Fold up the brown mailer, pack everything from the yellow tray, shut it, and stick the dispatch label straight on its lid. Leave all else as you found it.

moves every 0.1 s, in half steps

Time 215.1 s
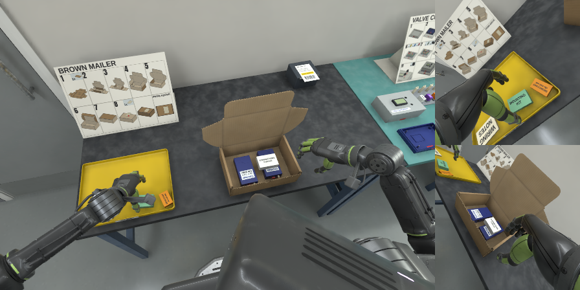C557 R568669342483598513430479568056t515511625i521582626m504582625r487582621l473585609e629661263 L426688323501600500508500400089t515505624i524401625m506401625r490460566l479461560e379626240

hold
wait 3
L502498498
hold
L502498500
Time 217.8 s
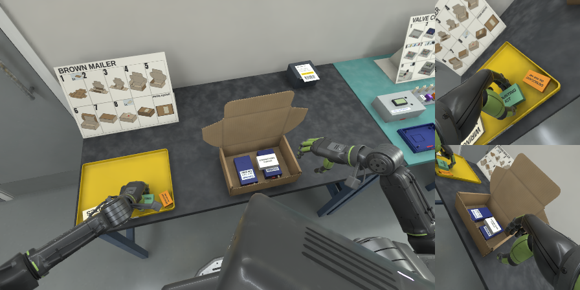C557 R569669342483598513430479568056t515511625i521582626m504582625r487582621l473585609e629661263 L426704323499600500509500400042t515483625i524426626m506426626r490460566l479461560e381632243

Lt500496499i500502499m500501499
Lt501488498i500505499m500504499r500500498l500500498
Lt501480496i499508498m500507498r500500497
Lt501480496i499510499m500509498r500500497l501500497
Lt501480496i499511498m500511497r500500497
Lt502480496i499512498r500500497l501499497
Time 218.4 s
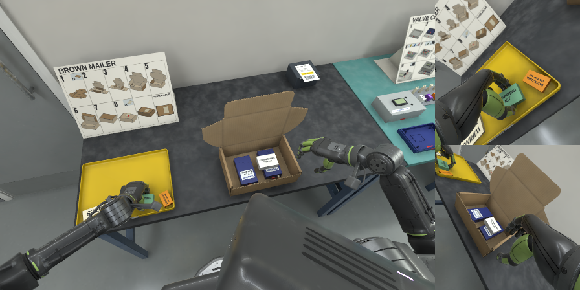C557 R569669342483598513430479568056t515511625i521582626m504582625r487582621l473585609e629661263 L426704323499600500509500400040t515481624i524426626m506426625r490460562l479461557e381632243

Lr500500497
Li499511498r500500497l500500498
Lm499510497r500500497l500500498
L500490500
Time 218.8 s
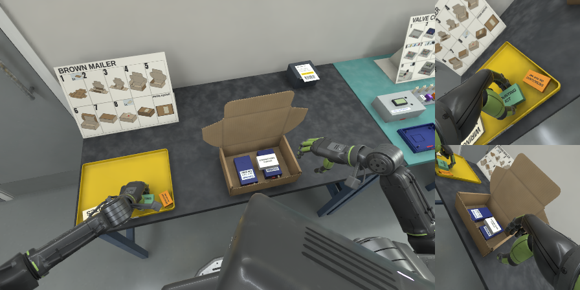C557 R569669342483598513430479568056t515511625i521582626m504582625r487582621l473585609e629661263 L426704323499600500509500400040t515481624i524427625m507426625r490460559l479460554e381632243

L502450500
L506410501500504500500r499499498l500499498
L521416505500520500500
L540446510500538500500
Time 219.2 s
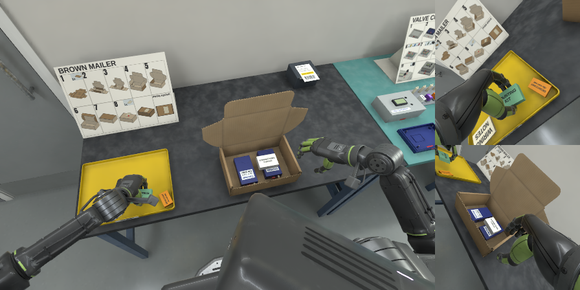C557 R569669342483598513430479568056t515511625i521582626m504582625r487582621l473585609e629661263 L428690324500600500503500400040t515481624i524427625m506426625r490459557l479459551e379627242

L553470514500550500500r500498499l500499499
L558480517500556500500
L559484517500556498500e507494541
L561486516500558498500
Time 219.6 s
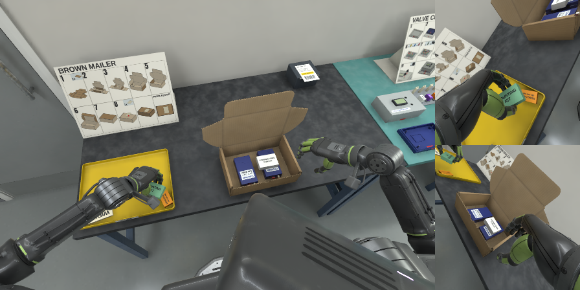C557 R569669342483598513430479568056t515511625i521582626m504582625r487582621l473585609e629661263 L440685327500600500464500407040t515481624i524427625m506426625r490457556l478458550e380627249

L559484517500558500500
L561486514500558500500
L561486514500558500500
L559486515500558500500
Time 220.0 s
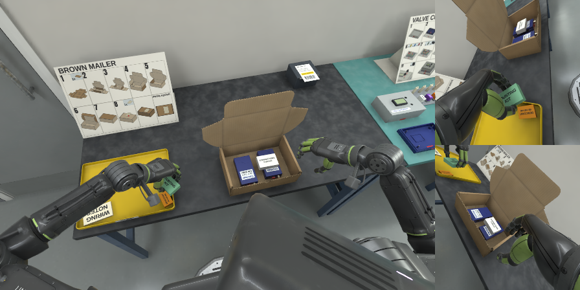C557 R569669342483598513430479568056t515511625i521582626m504582625r487582621l473585609e629661263 L454683331499600500428499430040t515481624i524427625m506426625r490457556l478458550e384627261

L559484517500558498500
L561484516500556498500
L568484517502552500500
L574488518502544500500
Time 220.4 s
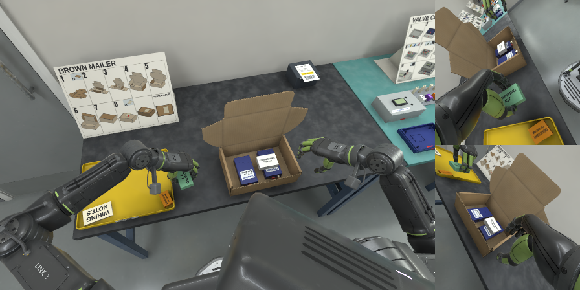C557 R569669342483598513430479568056t515511625i521582626m504582625r487582621l473585609e629661263 L467680335500600500406500465040t515481624i524427625m506426625r490457556l478458550e392629275

L589492524500528500500e562502579
L606496531e572500581
L615498534e580500578
L617498533e587506571
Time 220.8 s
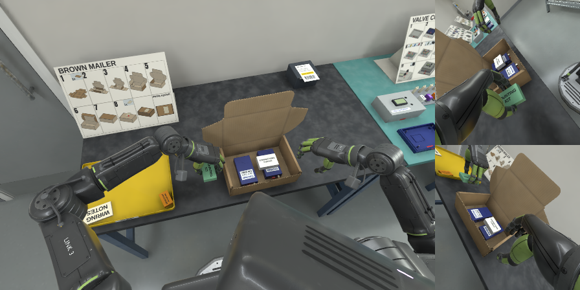C557 R569669342483598513430479568056t515511625i521582626m504582625r487582621l473585609e629661263 L489679342499600500403499477040t515481624i524427625m506426625r490457556l478458550e407629292

L613500536e592504564
L611502536502500498500e597502557
L601508536
L586518532
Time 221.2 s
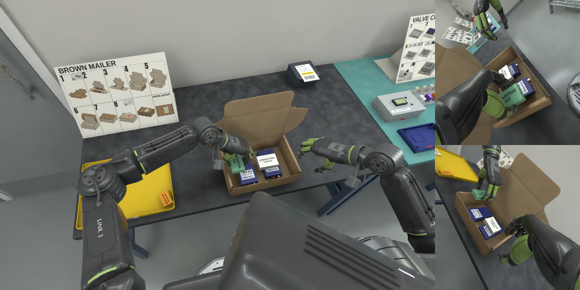C557 R569669342483598513430479568056t515511625i521582626m504582625r487582621l473585609e629661263 L513680350500600499403500477040t515481624i524427625m506426625r490457556l478458550e427630305

L550540520
L518556509t503479495
L498560502
L496558499
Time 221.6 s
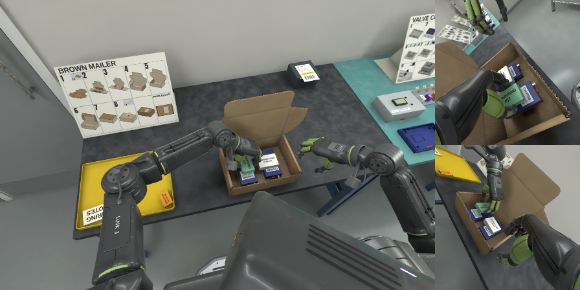C557 R569669342483598513430479568056t515511625i521582626m504582625r487582621l473585609e629661263 L520691354500600500403500477040t516481624i524427626m506427625r490457556l478458550e435636306

L498546498
L500532498e508512499
L498514498
hold
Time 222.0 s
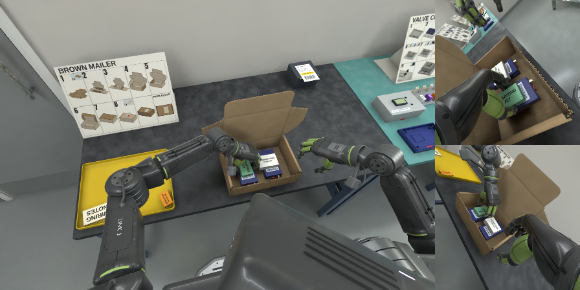C557 R569669342483598513430478568056t515511625i521582626m504582625r487582621l473585609e629661263 L520697354500600501403500477040t516482624i524427625m506427624r490457556l478458550e436639306

Lt501478496m500508498
hold
Lt501484497i499507499m500506499
Lt500494500i500502500m500502500
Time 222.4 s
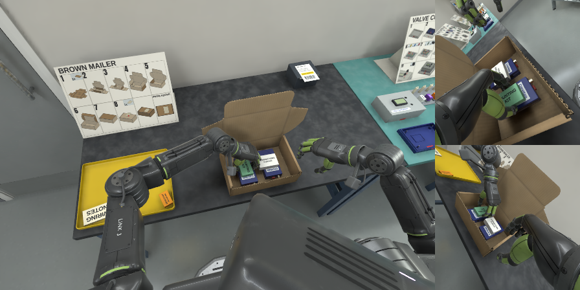C557 R569669342483598513430478568056t515511625i521582626m504582625r487582621l473585609e629661263 L520697354500600501403500477040t516482624i524427625m506427625r490457556l478458550e436639306

L496508499t500501500i500499500m500499500
Lt500503500i500497500m500497500
L495494497t500504500i500495500m500495500
L495448495t499508500i500488500m500489500r500500503l500502504
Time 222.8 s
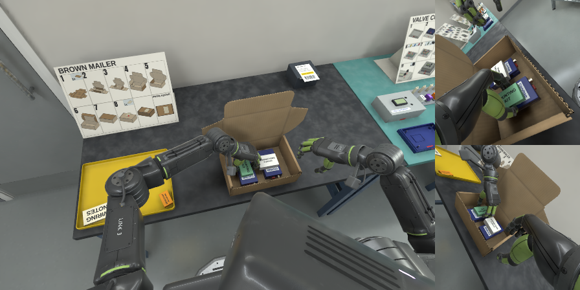C557 R569669342483598513430479568056t515511625i521582626m504582625r487582621l473585609e629661263 L520697354500600500403500477049t516486624i524423625m506423625r490457556l478458551e436639306

L490402491t499506500i500489500m500492500r500501503l500501503
L462402478t499503500i500495500r500502506l501502505
L427434465r500501503l501501503e424458480
L398462458t500499500e407474463
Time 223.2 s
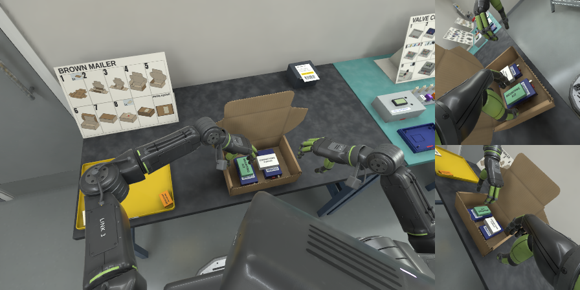C557 R569669342483598513430478568056t515511625i521582626m504582625r487582621l473585609e629661263 L510679349500600501403500477060t515491625i524415625m506416625r490459561l479461556e426630304

L381478455t500499500r500500502l500500502
L375490456
L373498458r500500502l500500502
L373504458r500500502l500500502
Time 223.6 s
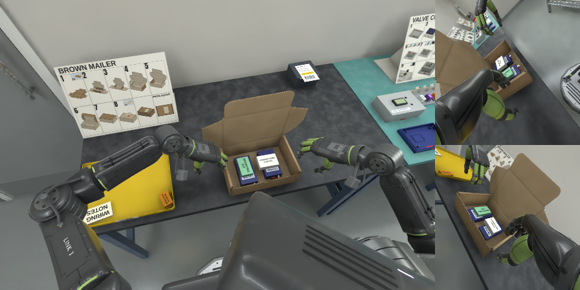C557 R569669342483598513430478568056t515511625i521582626m504582625r487582621l473585609e629661263 L487677341500600501403501477060t515490624i524416625m506416625r490459563l478461558e404629290

L375508458500494500500r500500502e421492414
L375510456502480498500
L376514449505468495500r500501501
L377518445507460493500r500501501
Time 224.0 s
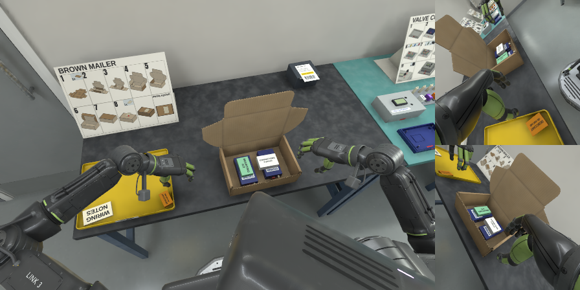C557 R569669342483598513430478568056t515511625i521582626m504582625r487582621l473585609e629661262 L457680330503600504408504460060t515490624i524416625m506416625r490460566l478461559e387628267

L379516445507456493500
L382518447509454492500
L382518448509454492500
L382518447509454492500
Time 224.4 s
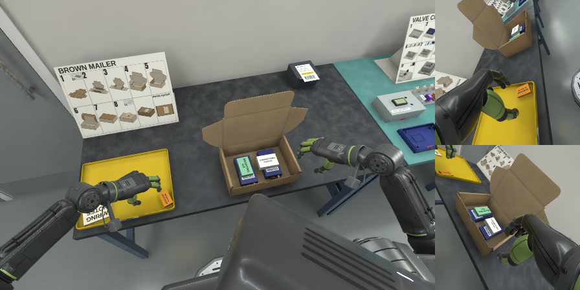C557 R568669342483598513430479568056t515511625i521582626m504582625r487582621l473585609e629661263 L432684320506599513427513432060t515490624i524416625m506416625r490460566l478461559e378623237

L382516447509454492500
L384518446509454492500
L384518446507454493500
L384518446507454493500e518466424
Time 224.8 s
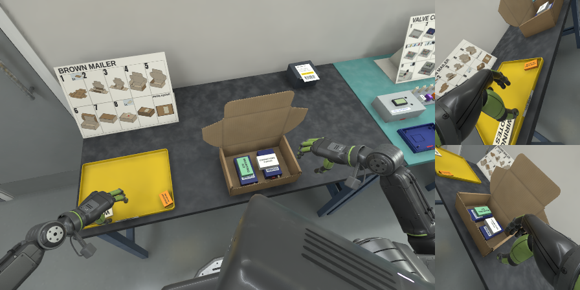C557 R568669342483598513430478568056t515511625i521582626m504582625r487582621l473585609e629661263 L406688308506598521455521413060t515490624i524416625m506416625r490460566l478461559e380613214

L382518448509454492500
L382518448511454492500
L391516453509458492500
L434510470505474495500
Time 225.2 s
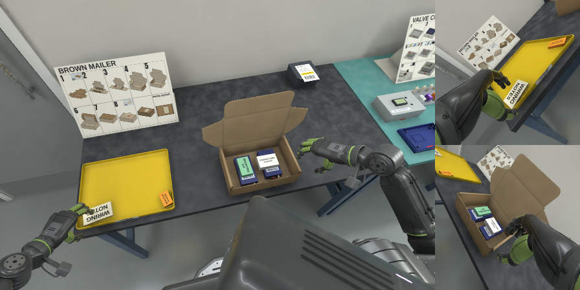C557 R568668342483598513430478568056t515511625i521582626m504582625r487582621l473585609e629661263 L382692298504596529486530405060t515490624i524416625m506416625r490460566l478461559e385613200

L478504489
hold
hold
hold
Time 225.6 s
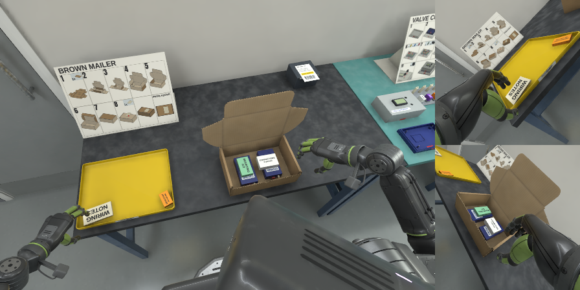C557 R568669342483598513430479568056t515511625i521582626m504582625r487582621l473585609e629661263 L381692298504595530488530405060t515490624i524416625m506416625r490460566l478461559e386614198

hold
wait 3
Lt504498500i500497500m500499501
Lt530481499i501484498m500490501r500500505l501500501
Lt551458486i502460488m499464499r498491535l500500516
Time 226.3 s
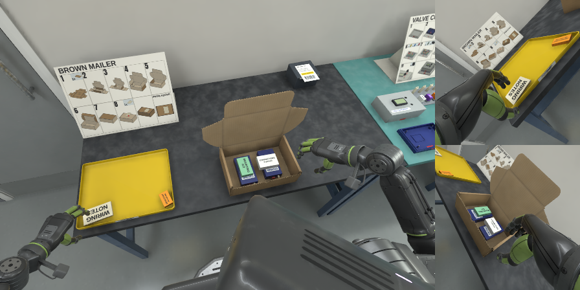C557 R568668342483598513430479568056t515511625i521582626m504582625r487582621l473585609e629661263 L381692298504595529487530405059t525486625i524410625m506413626r490460567l478461560e386614199

Lt548438468i502455480m499450491r494448553l492478541
Lt517431456i501464477m498453482r492404529l482436536
Lt488445461i501480483m499473484r495414498l479424510
Lt486471479i500490490r499454482l488445487
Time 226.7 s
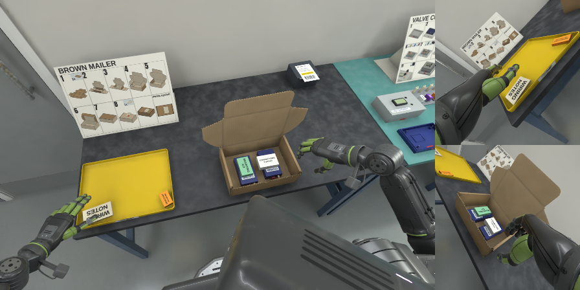C557 R568668342483598513430479568056t515511625i521582626m504582625r487582621l473585609e629661263 L381692298504596529487530405034t569408581i527361601m505356611r483374613l462403603e386614199

Lt494493496i500497497m500498498l497480488
Lt498505507i501507507m500526515r501507505
Lt492512515i502517515m500579511r503554517l503523512
Lt482517516i502523517m500600470r506594490l513564507
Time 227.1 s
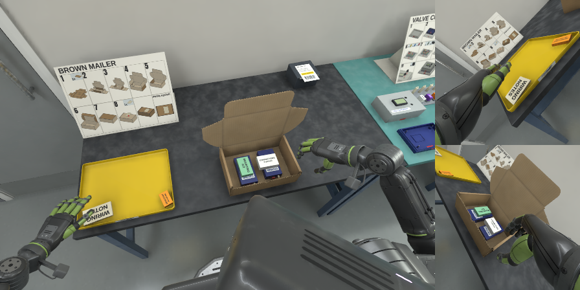C557 R568668342483598513430479568056t515511625i521582626m504582625r487582621l473585609e629661263 L381692298504595529487530405012t558404583i528366606m505390626r484381616l459389595e386614199

Lt476516512i501523515m501571443r506583449l518576472
Lt481512508m500525452r503542443l512549454
Lt490505501i500509504r501507469l507514461
Lm500500493r501500492l503500484
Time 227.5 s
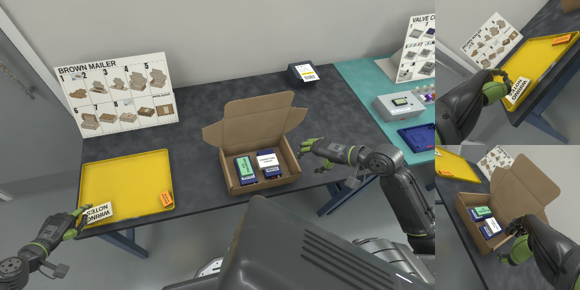C557 R568668342483598513430479568056t515511625i521582626m504582625r487582621l473585609e629661263 L381692298504595529487530405000t534421596i529389621m505461569r490464564l477463560e386614199

Lt499501498m500499495r500499495
Lr500498495
L498500500498498500500
L491504497496496503500
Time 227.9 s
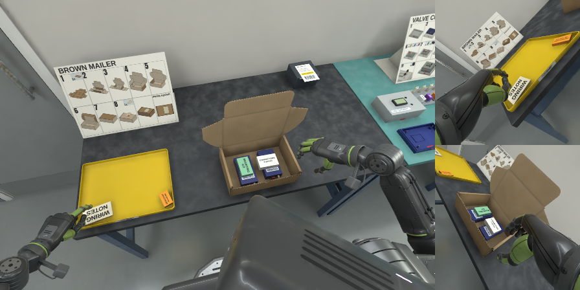C557 R568668342483598513430479568056t515511625i521582626m504582625r487582621l473585609e629661263 L381692298503596529488529405000t533421594i529391621m505460564r490462559l478463555e386614199

L487506494495494505500
L480508491493492507500e498492502
L476510490493490507500e499492504
L470510489493490509500e497488509
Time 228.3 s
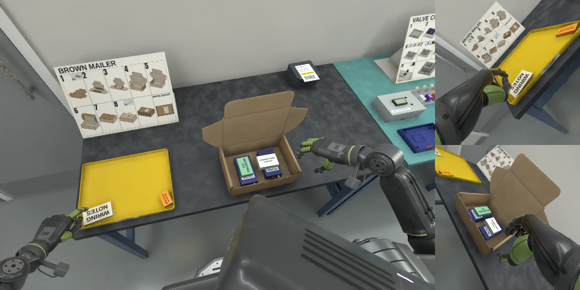C557 R568668342483598513430478568056t515511625i521582626m504582625r487582621l473585609e629661263 L377694296498597525492525403000t533422594i529391621m505460564r490462559l478463555e385612200

L470508491493490509500e496484511
L468504493496488511500e496484513
L471502497498488511500e496482511
L476502500502492510500e496484515
